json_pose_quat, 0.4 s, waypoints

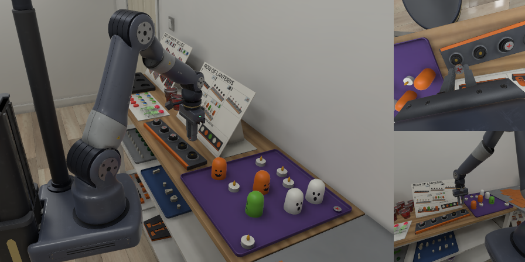R 409 257 111, 1 -1 -100, -26 97 -1, 23. Base. Camera 108 -792 738, 26 84 -48, 96 -28 2
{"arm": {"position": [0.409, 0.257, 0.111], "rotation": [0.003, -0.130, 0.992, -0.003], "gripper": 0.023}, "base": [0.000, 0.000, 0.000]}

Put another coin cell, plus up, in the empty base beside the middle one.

{"arm": {"position": [0.389, 0.320, 0.093], "rotation": [0.000, -0.133, 0.991, -0.001], "gripper": 0.017}}
